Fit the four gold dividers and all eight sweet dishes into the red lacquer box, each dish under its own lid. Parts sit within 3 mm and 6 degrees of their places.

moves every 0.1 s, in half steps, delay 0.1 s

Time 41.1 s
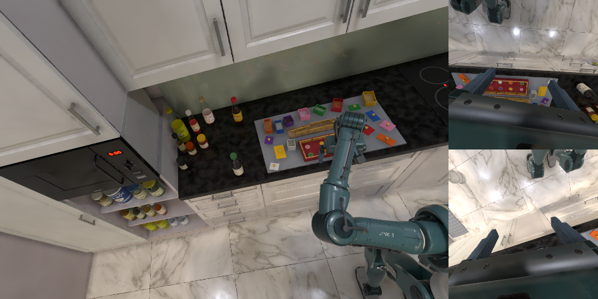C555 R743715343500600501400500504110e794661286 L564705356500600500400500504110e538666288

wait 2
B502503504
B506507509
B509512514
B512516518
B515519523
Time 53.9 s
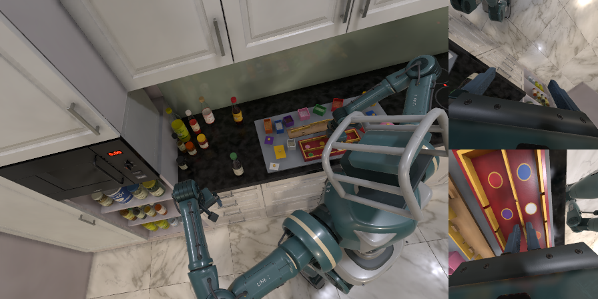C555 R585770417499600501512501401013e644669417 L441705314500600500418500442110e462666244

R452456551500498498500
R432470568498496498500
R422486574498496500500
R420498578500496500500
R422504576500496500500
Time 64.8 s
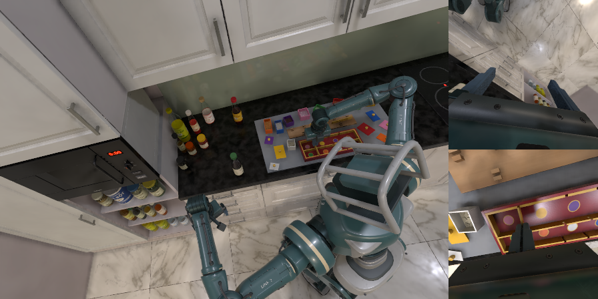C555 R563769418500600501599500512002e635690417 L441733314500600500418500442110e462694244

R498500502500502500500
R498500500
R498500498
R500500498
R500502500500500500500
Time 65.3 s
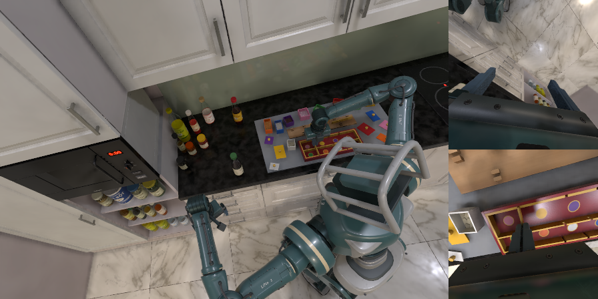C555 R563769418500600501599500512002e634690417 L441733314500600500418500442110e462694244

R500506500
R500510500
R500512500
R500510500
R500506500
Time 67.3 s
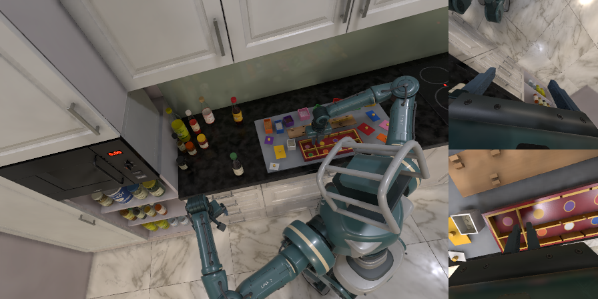C555 R565766420500600501600500507014e637689416 L441733314500600500418500442110e462694244

R564482552500566500500
R566488554500568500500
R566494554500568500500
R564498554500568500500
R564500554500568498500
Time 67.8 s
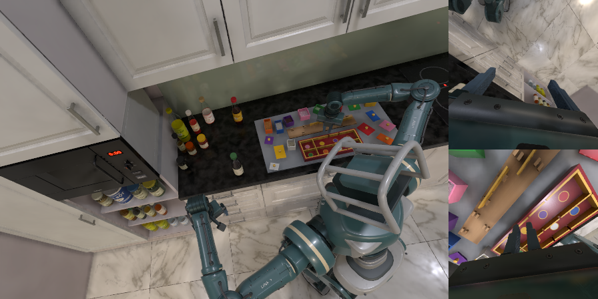C555 R582761433499600500587501450014e653693411 L441733314500600500418500442110e462694244

R566500554500568498500e540532487
R564502554500566500500
R564504554500566500500
R566506554500564498500
R557512546500550498500
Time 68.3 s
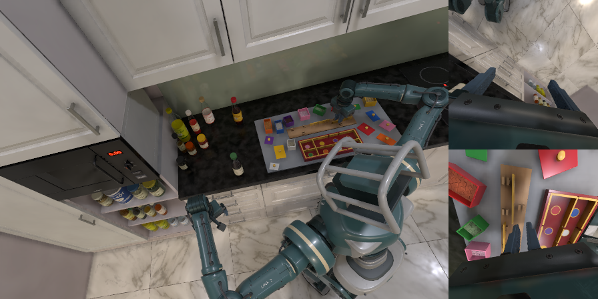C555 R600761447499600500540500408014e663701407 L441733314500600500418500442110e462694244

R541520533502528498500
R523522519502510500500
R508514508500502500500
hold
hold
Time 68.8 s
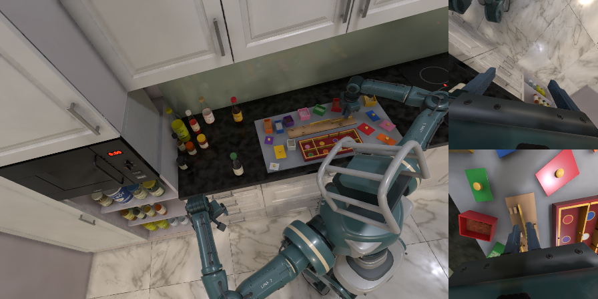C555 R610766455499600500516500401014e666705405 L441733314500600500418500442110e462694244

hold
hold
R500516500
R500532500
R500536498
R500528498500500500486
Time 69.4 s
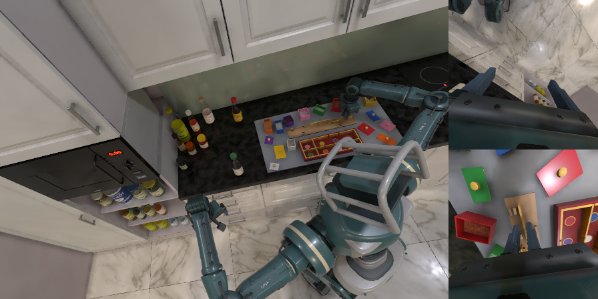C555 R610769455500600500517500401014e666706406 L441733314500600500418500442110e462694244

R500516498
R500506500
hold
hold
R500492500
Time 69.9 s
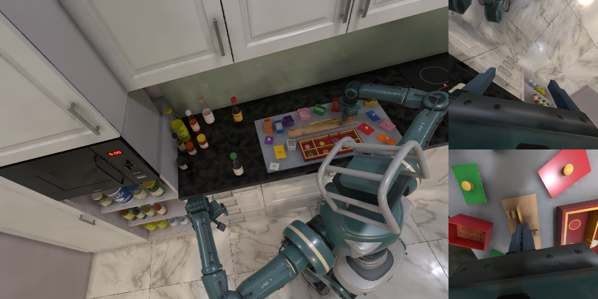C555 R610773455500600500517500401002e666706406 L441733314500600500418500442110e462694244

R500482500
R500470500
R500462500500498500500
R496460488500484500500
R491468476500468500500
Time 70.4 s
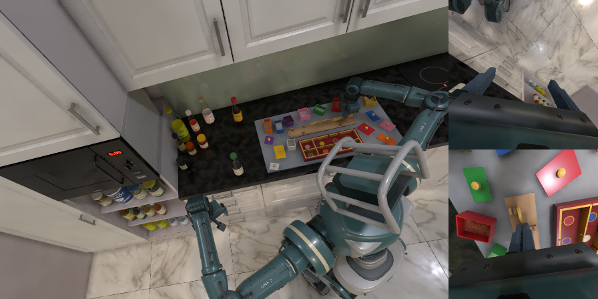C555 R609766454500600500519500402002e666705405 L441733314500600500418500442110e462694244

R489478466500454500500
R487486460500442500500
R487492458500438500500
R487496458500438500500
R487498456500438500500
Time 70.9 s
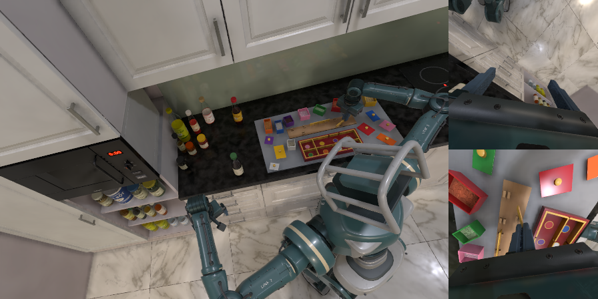C555 R606761445500600500562500422002e669706403 L441733314500600500418500442110e462694244

R487500456500438500500
R487500456500438500500e506516498
R487502456498438500500
R487504456498438500500
R487504458500438500500
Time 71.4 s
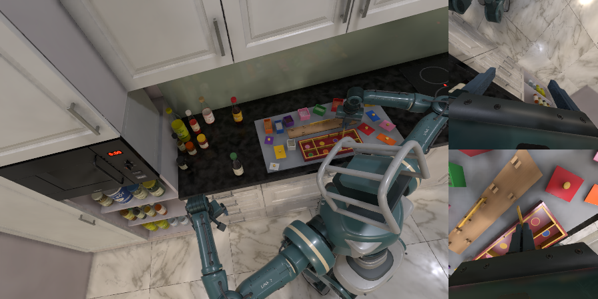C555 R602762433500600500595500469002e671710402 L441733314500600500418500442110e462694244

R487504460500442500500
R487508462500450500500
R491518468500468500500
R495526478498484500500
R498518490
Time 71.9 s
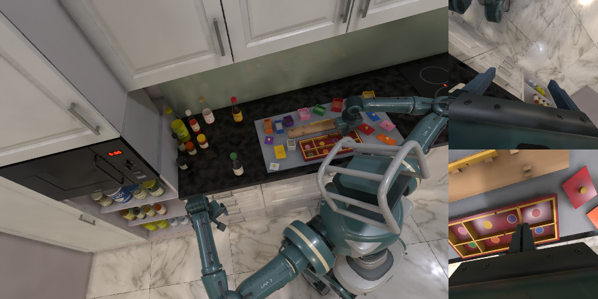C555 R599765423500600501599500511002e671710402 L441733314500600500418500442110e462694244

R498506498
hold
hold
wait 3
R500502500
R500506498
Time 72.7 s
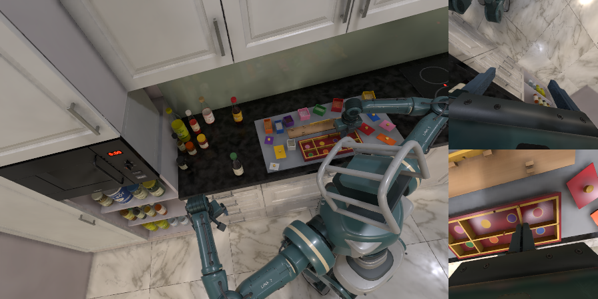C555 R598766423500600500599500512002e671710402 L441733314500600500418500442110e462694244

R500510498
R500510498
R500510500
R500510500
R500512500
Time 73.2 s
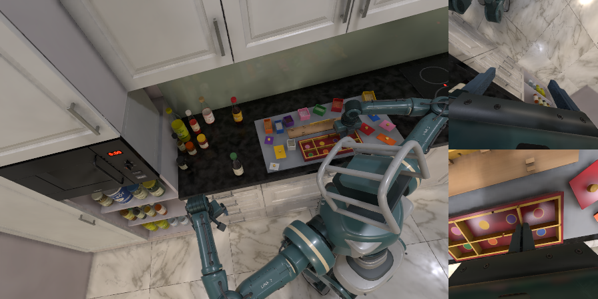C555 R598769422500600500599500512002e671711403 L441733314500600500418500442110e462694244

R498512500
R498510500
R500510500
R500512500
R500512500
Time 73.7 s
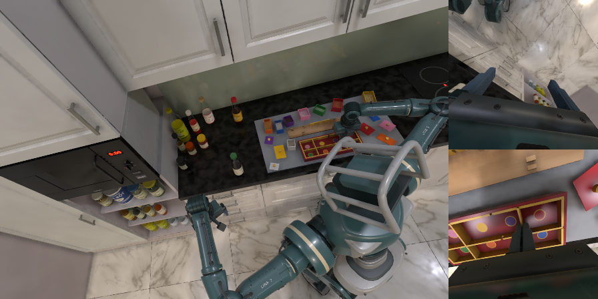C555 R598772422500600500599500512002e671711403 L441733314500600500418500442110e462694244

R500508500
hold
hold
R500502500500500500512
hold
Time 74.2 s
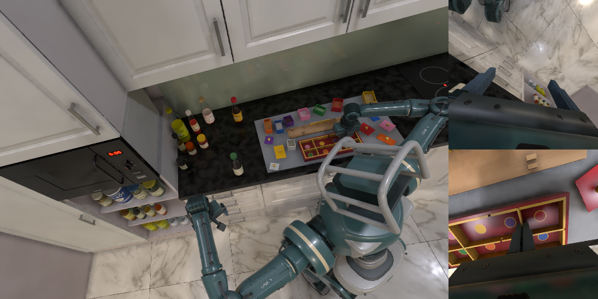C555 R598773422500600500599500512003e670711403 L441733314500600500418500442110e462694244

hold
hold
R500486502500502500500
R498462504500506500500
R492450512500522500500
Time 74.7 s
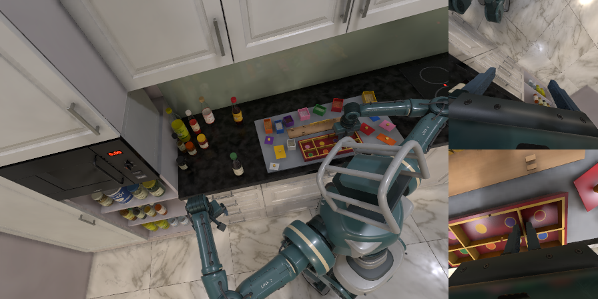C555 R598771423500600500599500511014e671711403 L441733314500600500418500442110e462694244

R487456526500544500500e482470509
R481468539500562500500
R477480545500568500500
R473486549500568500500
R473492549500568500500
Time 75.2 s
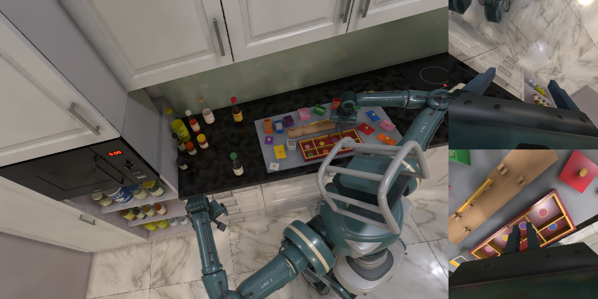C555 R594762431500600500593500464014e665702405 L441733314500600500418500442110e462694244

R473498549500568500500
R473500549500570500500
R473500549500570500500
R473502549502570500500
R473504549502568500500e457488519
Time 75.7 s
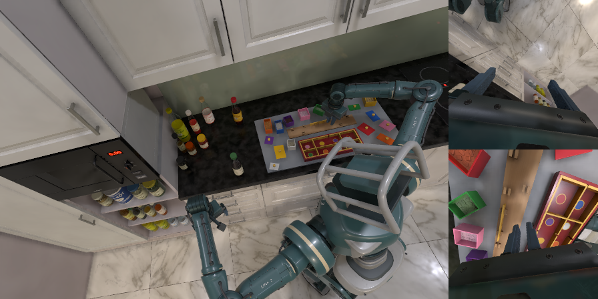C555 R587761445500600500553500416014e653693410 L441733314500600500418500442110e462694244

R473506549500564500500e457492519
R477512541500550502500
R483522531502528502500
R491522518500512500500
R496512508
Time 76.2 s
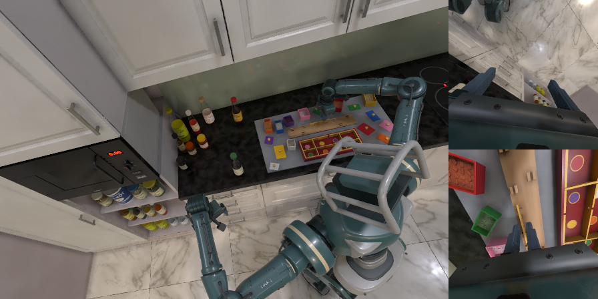C555 R581765455499600500513501401014e643690415 L441733314500600500418500442110e462694244

R500502502
hold
hold
hold
R500518500
R500534500
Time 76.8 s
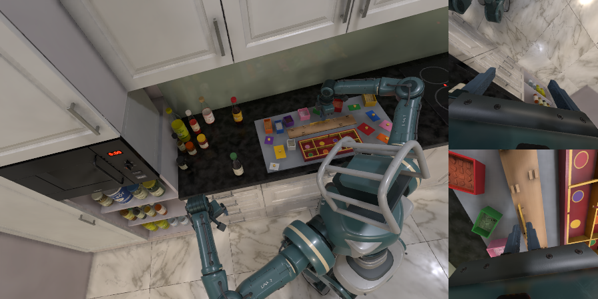C555 R581765456499600500512500401014e641691415 L441733314500600500418500442110e462694244

R502538500
R502528498500500500486
R500514498
hold
hold
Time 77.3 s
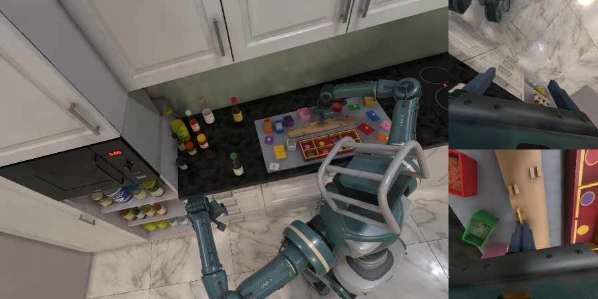C555 R581773456500600500512500401002e641693417 L441733314500600500418500442110e462694244

hold
R500492502
R500482502
R500470500
R500462498500496500500
R502462486500484500500
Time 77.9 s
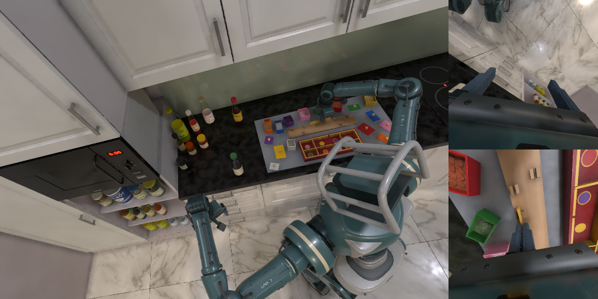C555 R581769456500600500512500401002e641692416 L441733314500600500418500442110e462694244

R503468474500468500500
R505478464500452500500
R507486458500442500500
R509492454500438500500
R507496454500436500500
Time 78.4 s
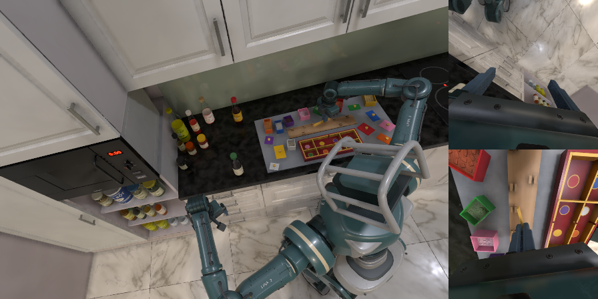C555 R582762449500600501544501410002e647691413 L441733314500600500418500442110e462694244

R507498454500434500500
R507500454500436500500
R507500454500436500500
R507500454500436500500
R507502454500438498500
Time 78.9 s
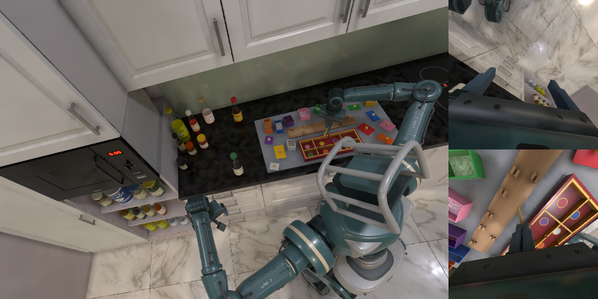C555 R584761436499600501587501451002e654693410 L441733314500600500418500442110e462694244

R505504456500438498500
R505506456498440500500
R507510458498448500500
R505518466500466500500
R503524478500484500500
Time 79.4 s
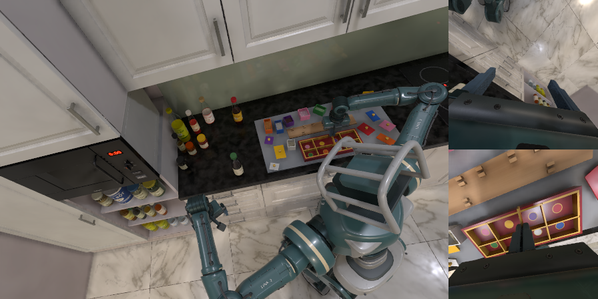C555 R585763424500600501600500505002e658696409 L441733314500600500418500442110e462694244

R502518490
R500508496
R500502500
hold
hold
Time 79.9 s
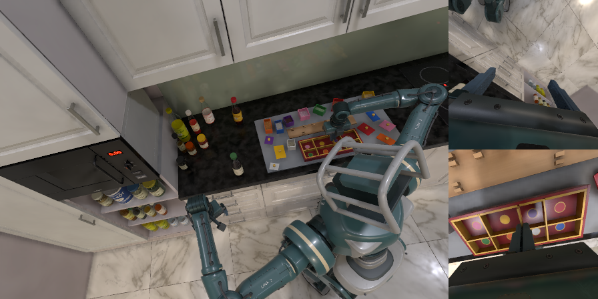C555 R585766421500600501599500512002e658697409 L441733314500600500418500442110e462694244

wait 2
R500502500
R500504500
R498508500
R498510500
R500512500
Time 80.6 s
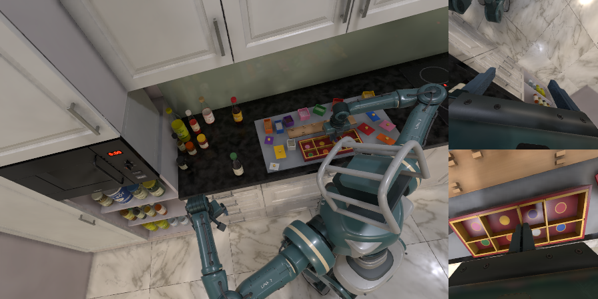C555 R585767421500600501599500512002e658697409 L441733314500600500418500442110e462694244

R500512500
R500510500
R500510500
R500512500e500510504
R500512500
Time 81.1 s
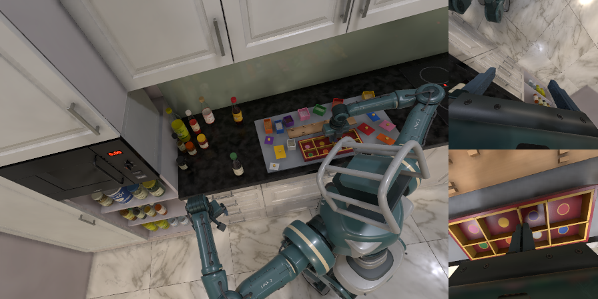C555 R585770421500600501599500512002e658698410 L441733314500600500418500442110e462694244

R500500500
hold
hold
hold
hold
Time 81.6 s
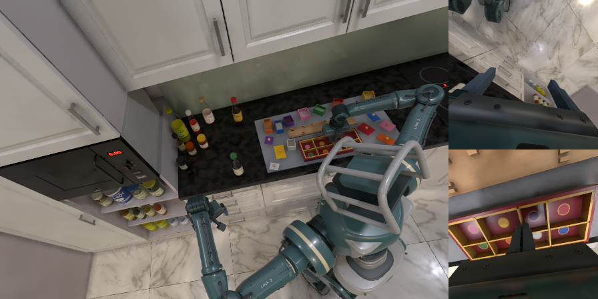C555 R585770421500600501599500512002e658699410 L441733314500600500418500442110e462694244

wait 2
R498500500498498500500
R496502500
R498502500
hold
R500500498
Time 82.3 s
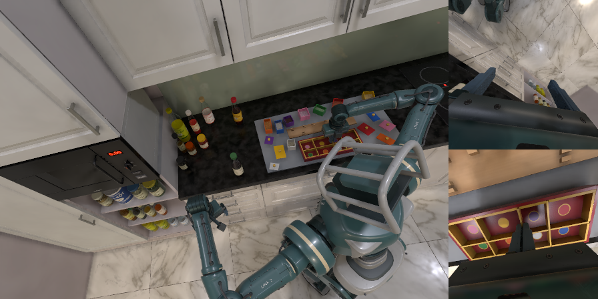C555 R585771421500600500599500512002e657699410 L441733314500600500418500442110e462694244

R502500500
hold
R500500502
R498500502500502500500
R498500500
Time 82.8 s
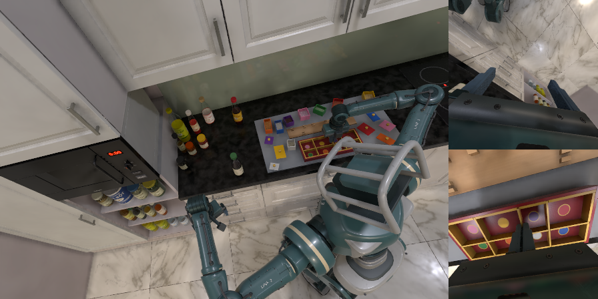C555 R585771421500600500599500513002e658699410 L441733314500600500418500442110e462694244

R500500498500500500500
R500502498
R500506500
R500510500
R500510500
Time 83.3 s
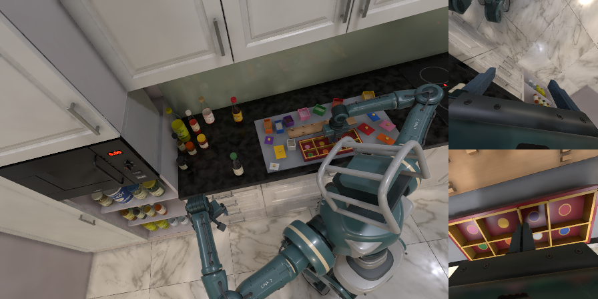C555 R585772421500600500599500512002e657699410 L441733314500600500418500442110e462694244

R500508500
R500506500
hold
hold
R500502500498498500512
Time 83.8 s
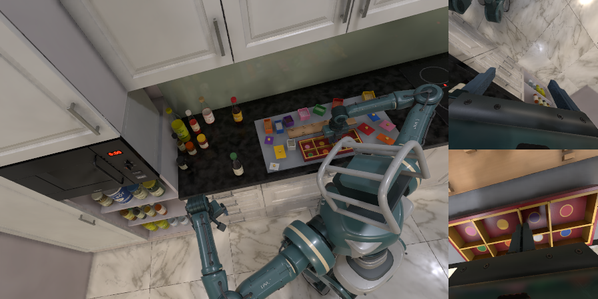C555 R585773421500600500599500512002e657699411 L441733314500600500418500442110e462694244

hold
R500502500500500500500
hold
R502488500
R504466504500502500500
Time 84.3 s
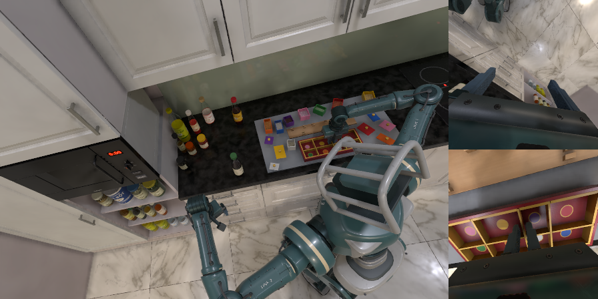C555 R585773421500600500599500513014e657699411 L441733314500600500418500442110e462694244

R514452516500516500500
R533452533500538500500
R547464543500554500500
R547478545500562500500
R543490541500564498500
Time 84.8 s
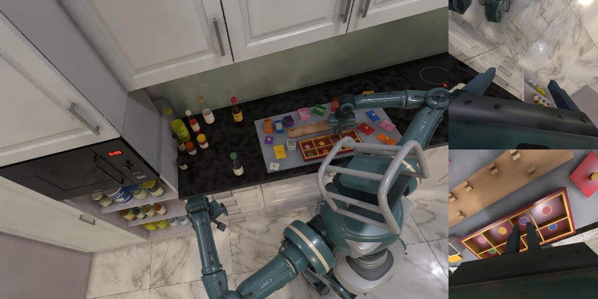C555 R593762428499600500598501483014e664701406 L441733314500600500418500442110e462694244

R541494539500566498500
R541496539500566500500
R543498539500566500500
R543498541500564498500
R543500541502564498500
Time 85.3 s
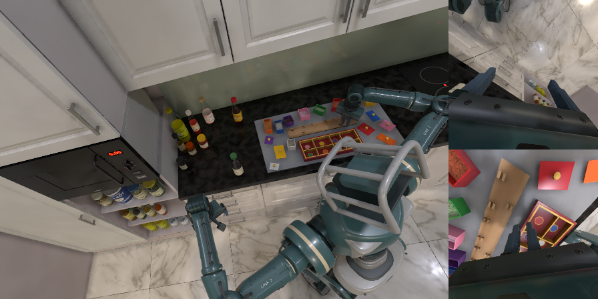C555 R605761438499600499570500429014e670709402 L441733314500600500418500442110e462694244

R543500541502566498500
R543500539500566500500
R541500539500564500500
R541500539500564500500
R543500541500564498500
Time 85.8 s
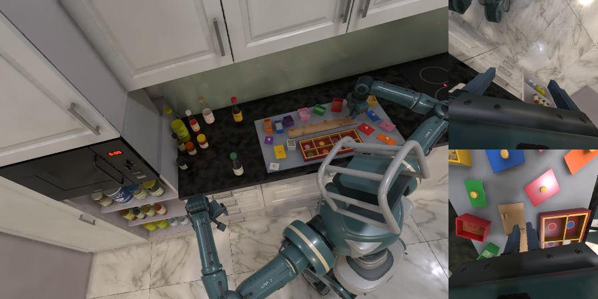C555 R616761449499600500518500402014e673715400 L441733314500600500418500442110e462694244

R543500541500566498500
R541500539502566500500
R543500539502566500500
R543500539500564500500
R541500539500564500500
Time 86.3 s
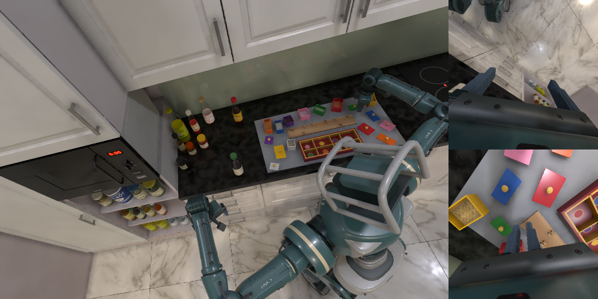C555 R628761459499600500457500409014e674716400 L441733314500600500418500442110e462694244

R541500539500566498500e492492508
R543500539500564498500
R543502541500564500500
R541502541500564500500
R541502539500566500500
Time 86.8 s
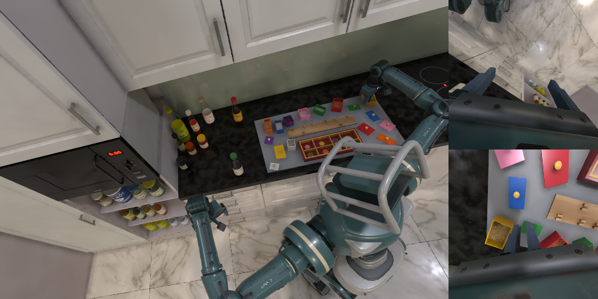C555 R640761469499600500413499450014e672713401 L441733314500600500418500442110e462694244

R541502539502566500500
R547504543502562500500
R553508548500556500500
R547514543500542500500
R531522529500522498500
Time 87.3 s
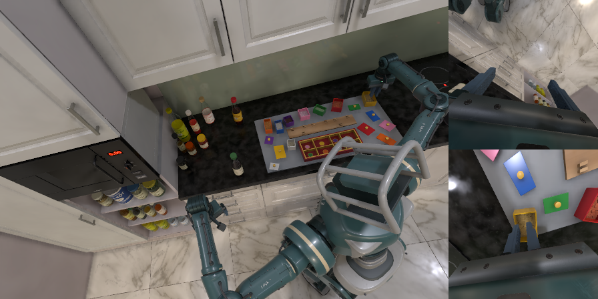C555 R653762481499600500400499504014e667707406 L441733314500600500418500442110e462694244

R517520518
R506512508
hold
hold
hold
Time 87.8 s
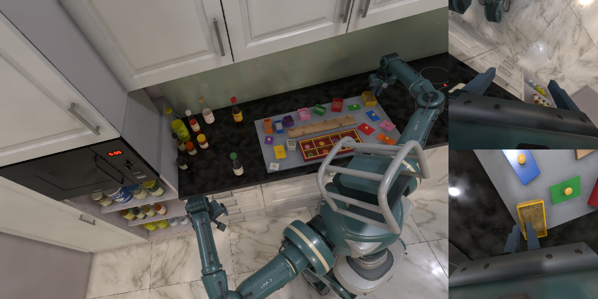C555 R656766484500600500401500510014e663707409 L441733314500600500418500442110e462694244

hold
R502512500
R504524498500500502500
R502526498
R500520500500500500486
R500510500
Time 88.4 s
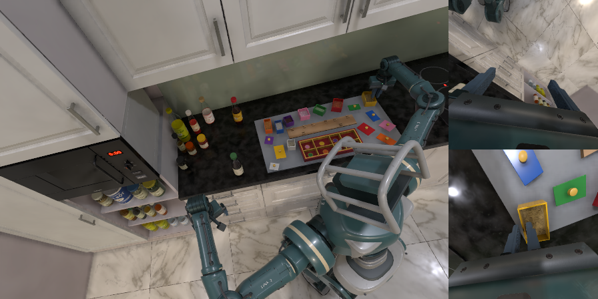C555 R657770483499600500401499510014e663708409 L441733314500600500418500442110e462694244

hold
hold
R500496500
R496478498500498500500
R488456492502494500500
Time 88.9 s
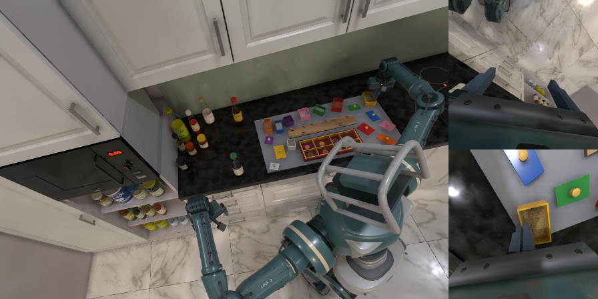C555 R657771483500600500401500510001e663708409 L441733314500600500418500442110e462694244

R461442475502476500500
R435444456500458500500
R416458442500446500500
R408476435500438500500
R406490433498436500500
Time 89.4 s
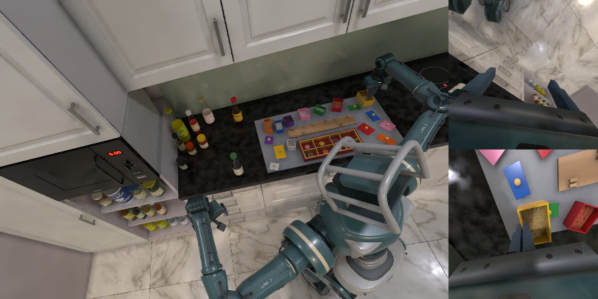C555 R644759475500600501401500483001e669707404 L441733314500600500418500442110e462694244

R404498433498434500500
R404500433498436502500
R404500435498436502500e490490506
R404500433498434502500
R404500433498434500500
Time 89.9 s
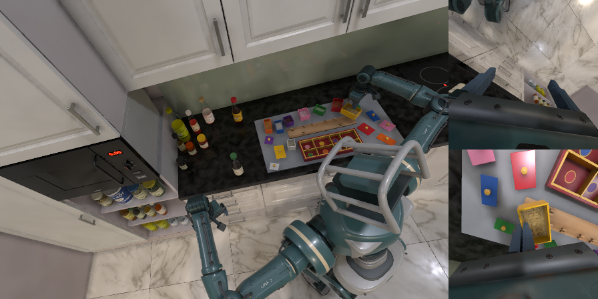C555 R618757458500600501429500430001e669707403 L441733314500600500418500442110e462694244

R404500433498436502500
R402502433498436502500
R404502433498434502500
R404502433498436500500
R406508435498446500500
